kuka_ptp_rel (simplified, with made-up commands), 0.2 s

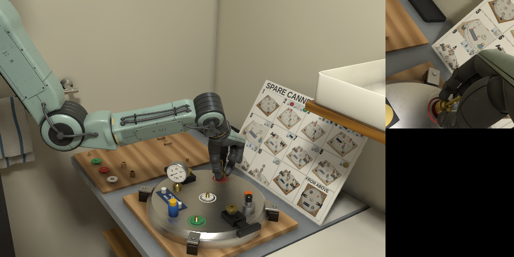R joints 78 21 82 29 -80 -53, 310 -543 83, 0 -1 -100, 91 -41 0, 14, tips 19 38 148, 32 73 150, 8 69 149, -14 52 67. Torso joints 725. Base. Camera -764 -607 696, 90 13 -41, 15 -99 3

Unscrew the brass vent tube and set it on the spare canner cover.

PTP_REL {A1 0.93, A2 5.86, A3 -9.13, A4 4.79, A5 -7.22, A6 -16.54}
GRIP(0.0)
